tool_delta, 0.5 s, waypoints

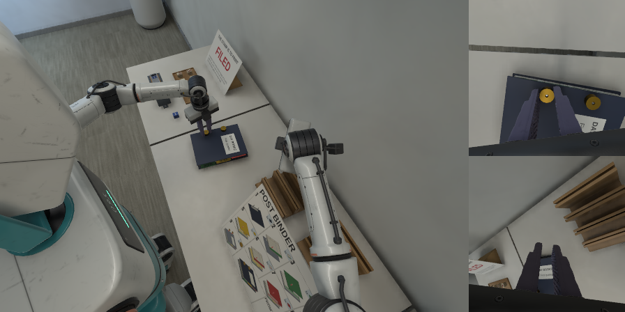R 155 605 393, 9 84 53, -22 54 -81, 18. L -135 834 627, 0 100 0, 82 0 57, 24. Base. Camera 887, -1 86 51, 100 1 0

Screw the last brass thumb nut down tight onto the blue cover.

R500500500 L500500500500500619477
